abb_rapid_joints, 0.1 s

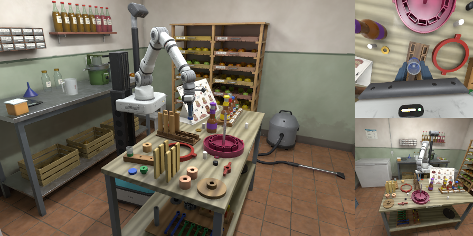R joints 34 33 100 5 43 137, 535 -304 179, 9 1 -100, 10 -100 0, 33. Torso joints 518. Base. Camera 900 -1567 647, -32 88 -35, 94 34 0
MoveAbsJ [33.9,32.9,99.7,4.8,43.4,137.1], vmax, fine, tool0;
g_MoveTo 32.8;
Set_torso [518.4];
Set_base [0.0,0.0,0.0];

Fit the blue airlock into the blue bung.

MoveAbsJ [28.6,29.7,103.6,5.2,43.1,137.1], vmax, fine, tool0;
g_MoveTo 24.9;
